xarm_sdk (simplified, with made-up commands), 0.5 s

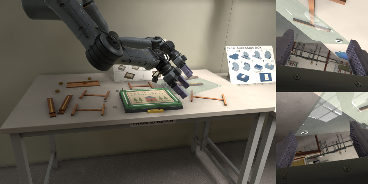R 602 -104 120, 71 -15 -69, 32 94 13, 94. L 690 164 122, 66 -31 -69, 30 94 -14, 94. Base. Camera 347 -1058 485, 3 93 -37, 100 -2 3
right.set_servo_cartesian([601.8, -104.1, 120.0, 169.5, 45.3, 153.7])
right.set_gripper_position(850)
left.set_servo_cartesian([690.0, 164.1, 121.8, -168.6, 45.4, 170.7])
left.set_gripper_position(850)
base.move(0.0, 0.0, 0.0)

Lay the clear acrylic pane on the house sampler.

right.set_servo_cartesian([527.6, -94.7, 115.0, 168.0, 45.3, 146.3])
left.set_servo_cartesian([642.9, 150.1, 114.4, -168.0, 45.5, 163.6])
base.move(0.1, -0.1, 0.0)
